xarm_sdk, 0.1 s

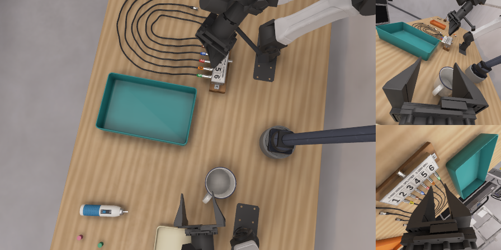R 226 -195 904, 38 36 -85, 26 84 47, 28. L 224 190 946, 22 -96 -17, -96 -24 14, 75. Camera 256 123 1628, 3 -16 -99, -99 -16 -1
right.set_servo_cartesian([226.0, -195.3, 904.2, 151.0, 13.2, 155.8])
right.set_gripper_position(317)
left.set_servo_cartesian([223.9, 189.7, 945.9, 140.6, -77.5, -37.2])
left.set_gripper_position(850)

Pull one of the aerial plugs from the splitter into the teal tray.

right.set_servo_cartesian([229.5, -188.3, 899.4, 160.6, 21.0, 165.1])
right.set_gripper_position(272)
